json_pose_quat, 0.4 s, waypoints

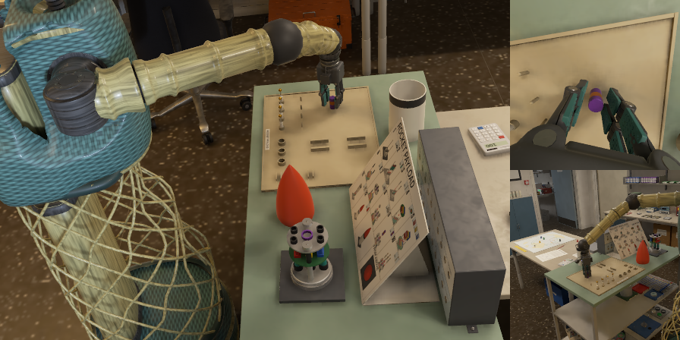R 773 263 42, 0 -1 -100, 82 -58 1, 35. Base. Camera 419 -1478 1349, 2 74 -67, 98 -14 -13
{"arm": {"position": [0.773, 0.263, 0.042], "rotation": [0.005, 0.888, 0.459, -0.003], "gripper": 0.035}, "base": [0.000, 0.000, 0.000]}

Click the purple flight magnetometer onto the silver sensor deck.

{"arm": {"gripper": 0.002}}
